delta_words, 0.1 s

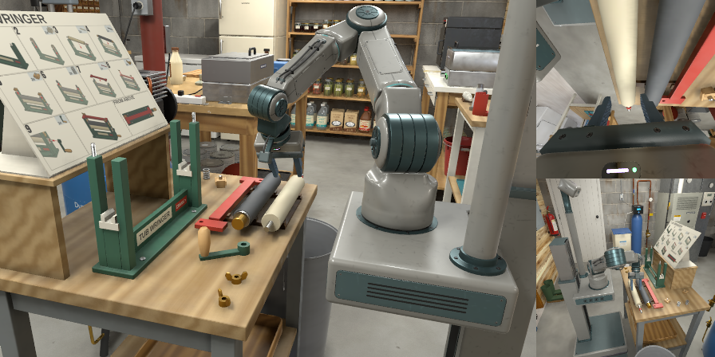R 56 363 1068, 24 85 47, -96 12 27, 52. Base. Camera 461, 1 34 94, 100 -2 0

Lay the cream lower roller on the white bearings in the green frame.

R right 1 down 4 near 1 tipaway 0
